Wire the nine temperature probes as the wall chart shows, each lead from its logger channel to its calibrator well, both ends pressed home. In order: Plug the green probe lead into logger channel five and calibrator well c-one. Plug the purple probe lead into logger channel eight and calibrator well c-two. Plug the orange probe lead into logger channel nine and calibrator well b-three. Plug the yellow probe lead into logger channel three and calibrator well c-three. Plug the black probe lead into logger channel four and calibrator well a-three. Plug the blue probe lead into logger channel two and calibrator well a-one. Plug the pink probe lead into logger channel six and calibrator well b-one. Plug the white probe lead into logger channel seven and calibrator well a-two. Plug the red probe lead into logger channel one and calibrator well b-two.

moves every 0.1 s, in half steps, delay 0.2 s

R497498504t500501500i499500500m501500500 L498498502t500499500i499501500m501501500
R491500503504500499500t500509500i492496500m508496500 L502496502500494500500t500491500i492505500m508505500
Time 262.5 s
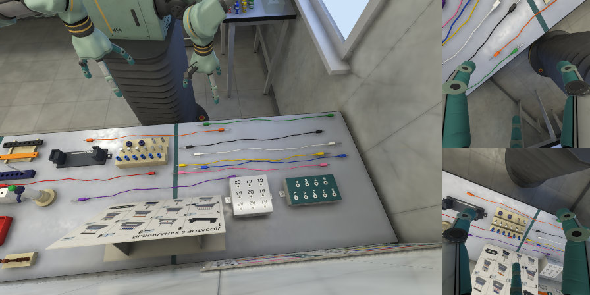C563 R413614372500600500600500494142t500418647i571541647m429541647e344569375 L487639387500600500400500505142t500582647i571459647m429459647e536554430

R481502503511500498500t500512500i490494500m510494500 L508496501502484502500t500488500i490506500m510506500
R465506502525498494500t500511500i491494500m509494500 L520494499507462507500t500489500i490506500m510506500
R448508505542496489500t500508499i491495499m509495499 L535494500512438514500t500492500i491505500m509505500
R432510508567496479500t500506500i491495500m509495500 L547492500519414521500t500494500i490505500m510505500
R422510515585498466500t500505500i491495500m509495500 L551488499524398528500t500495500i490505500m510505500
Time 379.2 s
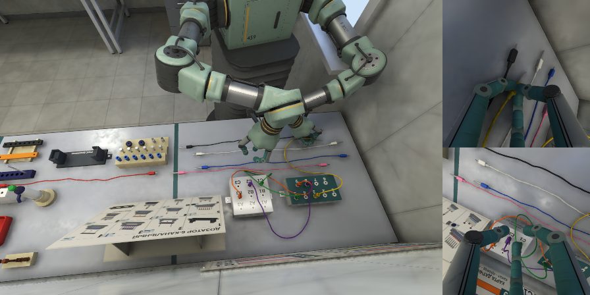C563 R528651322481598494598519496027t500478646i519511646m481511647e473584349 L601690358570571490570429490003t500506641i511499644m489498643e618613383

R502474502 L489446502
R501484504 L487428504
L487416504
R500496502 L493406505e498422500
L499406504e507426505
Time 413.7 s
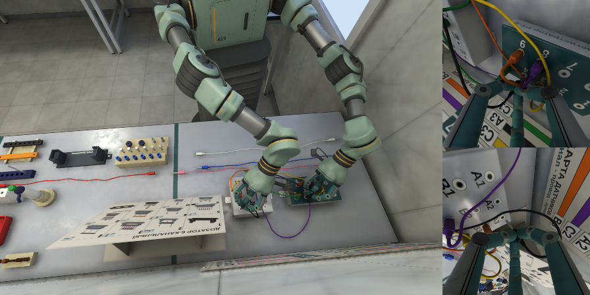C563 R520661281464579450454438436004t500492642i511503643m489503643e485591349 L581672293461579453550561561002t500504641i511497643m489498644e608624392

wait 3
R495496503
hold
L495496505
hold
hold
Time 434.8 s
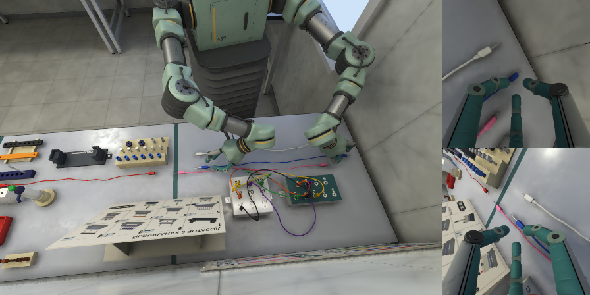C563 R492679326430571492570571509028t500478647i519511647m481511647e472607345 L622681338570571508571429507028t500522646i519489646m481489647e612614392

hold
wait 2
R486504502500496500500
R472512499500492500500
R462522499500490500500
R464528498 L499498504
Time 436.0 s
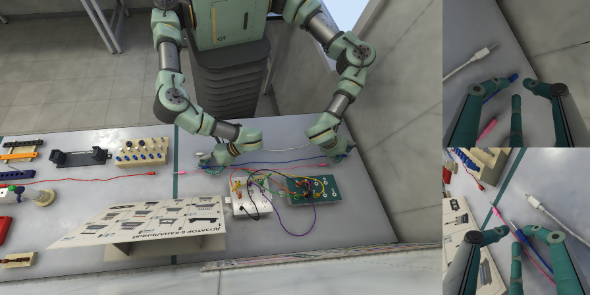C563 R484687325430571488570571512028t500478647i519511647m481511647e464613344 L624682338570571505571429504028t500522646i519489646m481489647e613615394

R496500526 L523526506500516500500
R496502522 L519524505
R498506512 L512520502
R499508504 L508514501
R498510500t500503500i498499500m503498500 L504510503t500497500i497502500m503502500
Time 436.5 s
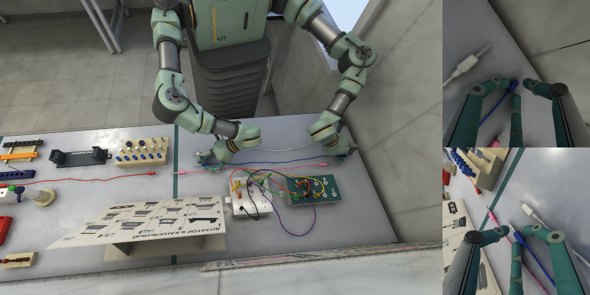C563 R484688329430571488570571512028t500478647i519511647m481511647e463612344 L630688339571571496571429496028t500522646i519489646m481489647e618619399

R498508498t500507497i493496497m507496497 L501508504t500495498i493503497m507503497
Rt500513495i485493493m515492493 L501508504t500488495i485507493m515507493
R498504498t500519491i478489487m522489487 L500506502t500482491i478511487m522511487
Rt500518490i477488485m523488485 Lt500482490i478512485m523512485
R500498502t500513492i477490485m522490485 Lt500487493i478510486
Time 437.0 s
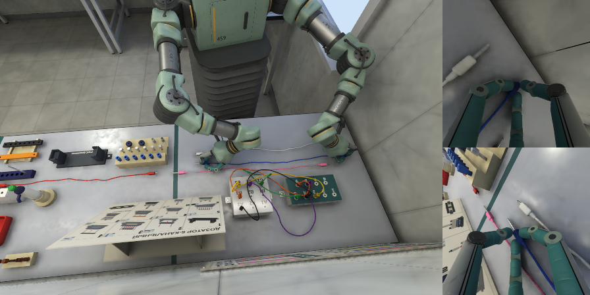C563 R484690329430571488570571511014t500484645i513506644m487506644e464614344 L631690339571571496571429496014t500516644i513494644m487494644e618621399

Rt500510495i477491485m523491485 Lt500490495i478508486m522508486
Rt500508496
Ri476492484
Li477507485
Rm523492484
hold
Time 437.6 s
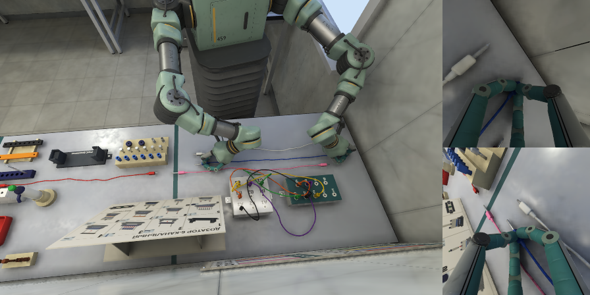C563 R484690329430571488570571511003t500494640i511502643m489502643e464614344 L631690339571571496570429496004t500507641i511498643m489498643e618621399

hold
Lm523507485
R498498502 L498498502
R500488502 L495488503
R504476503t500507496i475493483m524493484 L491474503
R510456500 L486450500t500492496m523507485
R517440497500500498500 L479430494t500493496i476507484
R526422492500502490500 L470410487
R533406483500506478500i474493483 L464396475497498506500m524507484
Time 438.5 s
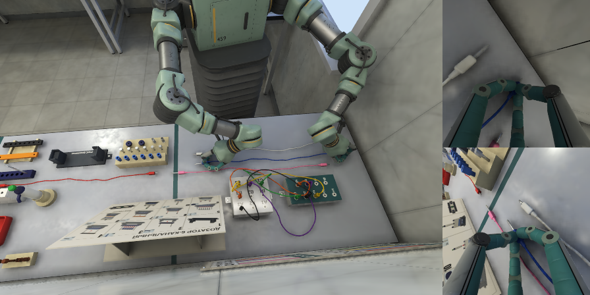C563 R485687328430571488570571512003t500494640i511503643m489503643e465611344 L630687339571571496571429496003t500506641i511498643m489498643e619619399

R544392471499512461500t500506497e462440495 L458388462488486522500
R552384458497514447500m525493483 L457390454481474539500i476507484
R558386447495518436500i474494483 L457398446474466554500m524506484
R564390438495518432500 L458410440472466558500
R569398431495518432500i473494482 L456420436471464560500i475506483
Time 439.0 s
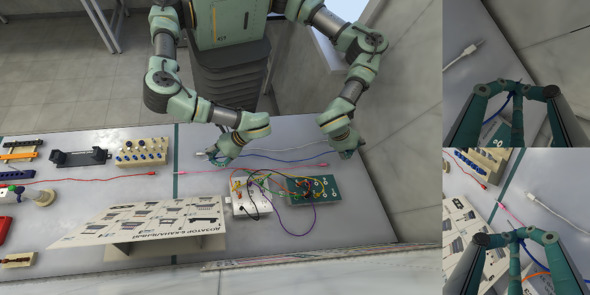C563 R494667324446583491583555507003t500494641i511503643m489503643e460597343 L622666332562578496578438505003t500506641i511497643m489497643e618605396

R574404425495518432500 L457428432471464560500
R576412422494518432500 L456438427471464560500t500494497
R579422418494518432500 L452448423469464560500m525506484
R584438413494516432500t500505498 L451468420469464560500
R586460411496516430500 L451494420469464560500t500495497
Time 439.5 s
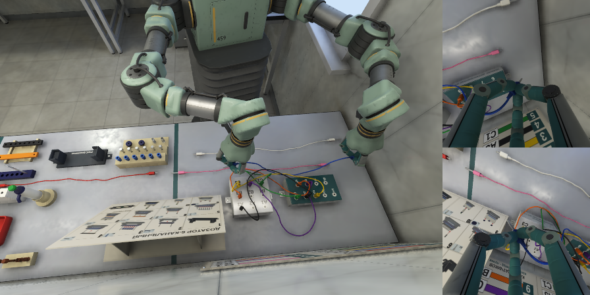C563 R511645308494599492600506492003t500495641i511503643m489503643e452593343 L611649317523597489591483538003t500506641i511497643m489497643e613597393

R586500413496518430500i473493481m526493482 L457532430471464560500i474506483m525506483
R578542422495518434500 L465564443471464560500
R559580441493516444500t500504498i472493481 L478584464472466556500
R539598464495512459500 L487590482473468550500i474506482
R519596485496506475500 L495586495479474539500
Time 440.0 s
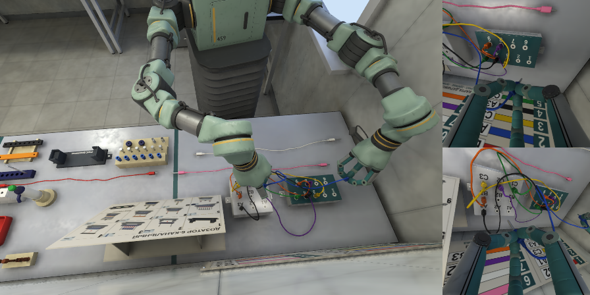C563 R532639288543589487587455480002t500495641i511503643m489503643e456603343 L600650299483593468572533561003t500506641i511497643m489497643e607603388

R509582497 L496580501485482530500t500496498m526506483
R504560503i472493480 L498564502
R501544504t500503498 L497548504495496507500
Rm527493482 L495524503i473506482
R497510504 Le495500493
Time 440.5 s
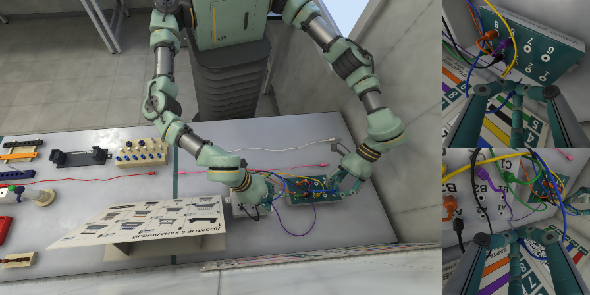C563 R537657282558579482576439477002t500495641i511503643m489503643e456620345 L598667295465580452548560565003t500506641i511497643m489497643e613621395

Ri471494480 Lt500489494i477510485m523510485
Rt500503499 L499496504
Rm527493481
Ri471494479 Li476510484m524510484
hold
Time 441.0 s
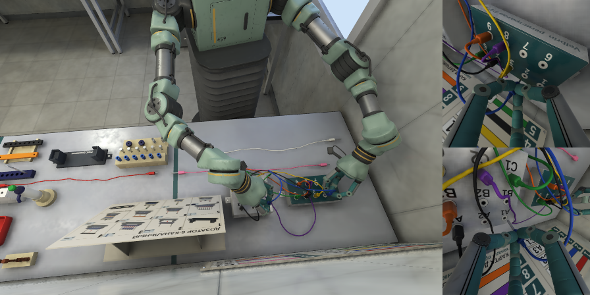C563 R538662282559579482576439477003t500494641i511503643m489503643e456623345 L598672295465579450546561564002t500505641i511497643m489497643e613622395

R499496504t500502499 Lt500490494i475511483
Lm525511483
Lt500489494
R499496504
hold
Ri470494478m528493480
hold
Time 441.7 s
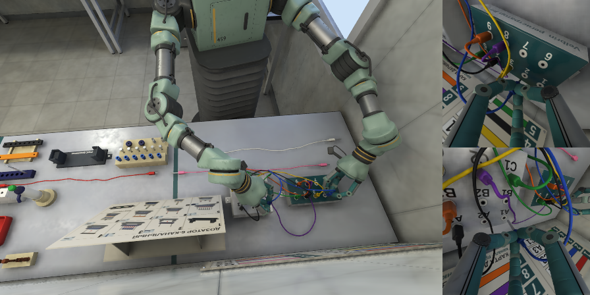C563 R538661282558579482576439477003t500494641i511503643m489503643e456622345 L598672295465579450546561564002t500505641i511498644m489498644e613622395

R495500505t500501499 L499498508
R491504507t500501500i470494479 L499502516
R491508507 L501506518
R495510503m528494480 L500506512
R500510500i470494478 L498504502
R503510496 L497504495
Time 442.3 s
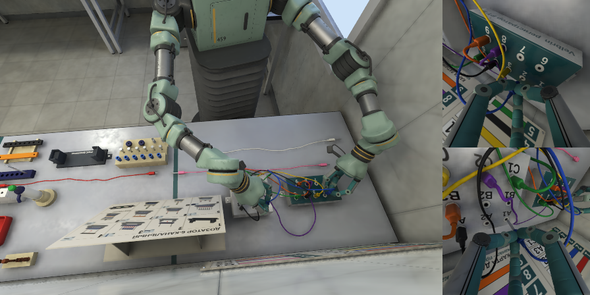C563 R537663283558579482576439477003t500494641i511503643m489503643e455623345 L598674297465579450546561564002t500505641i511498644m489498644e615623397

R502510498t500501500 L497506495
R500510500 L498510498
R497508504 L498510502
hold
hold
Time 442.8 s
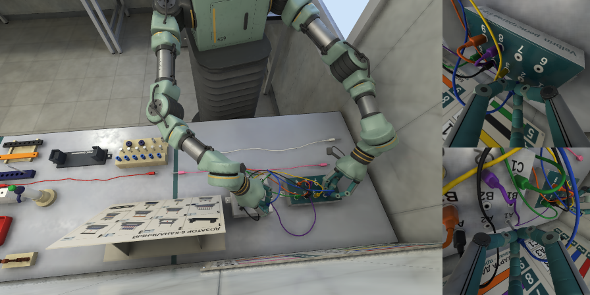C563 R537666282558579482576439477003t500494642i511503643m489503643e456624346 L598675296465579450546561564002t500504641i511497644m489498644e613623396

hold
R500506502t501500500
R500512502
R497518504 L497512504
R497518504i470495479m528495481 L497520504
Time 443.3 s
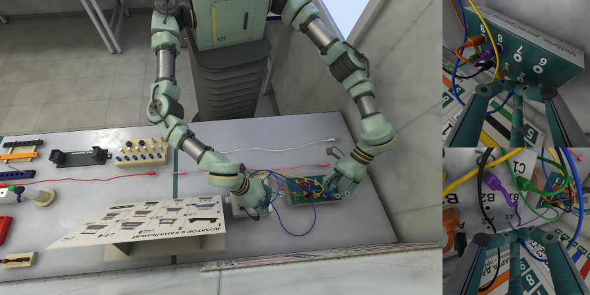C563 R537667282558579482576439477003t500494642i511503643m489503643e456625346 L599676296465579450546561564002t500504641i511497644m489497644e613624396

R497518504i471495480m527495482 L497520504
R498512502
R498504500t500499501i470495479 L496504501
R500500500i477493485m519493488 L496498501t500490494i475512482
Rt500500501i491499496m508499496 Lt500496498i481508489m518507489
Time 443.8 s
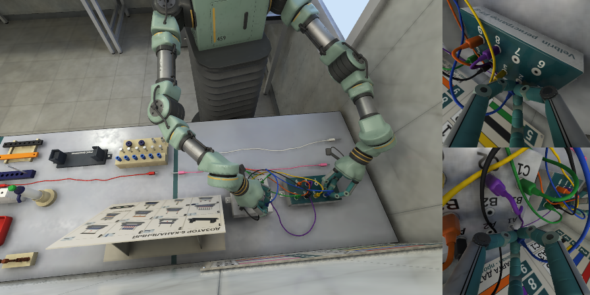C563 R537669282559579482575438477003t500494641i511503643m490504643e457627346 L599677296464579449546562564001t500503641i511497644m489497644e612625396

R498498502t500499500i500501500m499500500 L496498501t500508503i496499498m504499498
Rt500498500i501502500m498502500 Lt500517505i506493502m494493502
Rt500496500i502502500m497502500 Lt500518505i508492502m492491502
Lt500514503i508492502m492491502
Rm499501500 Lt500505501i507494501m495495501
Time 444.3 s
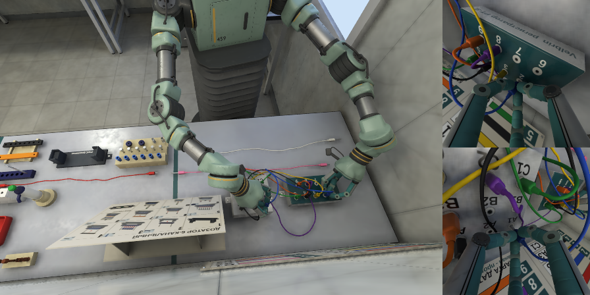C563 R537669282559579482576439477007t500492642i514504644m488504643e457626346 L598677296465579450546561564013t500514645i514494645m487495645e612624396

Ri500501500 Lt500504502i504496501m498499501
L499496504m500501500
R497486506i500501499 L499486506t500504502i499501500m501501500
R497476506t500495505i499504503m499503504 L499476506t500499502i496503500m504502500
R495466507t500496505i499503503 L499468508t500496501i490506500m504503500
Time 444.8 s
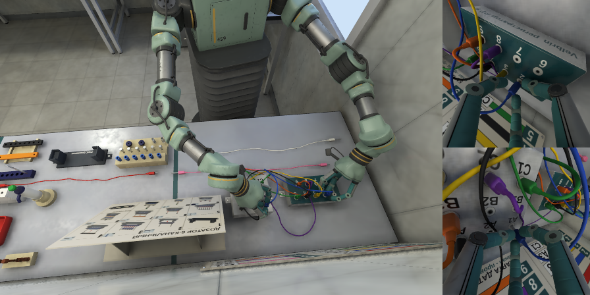C563 R537669282558579482576439477012t500489642i515505644m486506643e457627346 L598677295465579450546561564029t500520646i521487647m481489647e612624396

R495468507m500502503 L499466508t500494500i495503500m504503500
R495476507t500501501i497498501m503499501 L499476508t500493499i495503499m505503500
Rt500503499i496497498m505497498 Li497502499m505502500
Rt500511495i486492492m514492492 L497494504t500493497i491505496m507504496
R500498502t500503499i496498498m504498498 Lt500497500i497502500m503502500
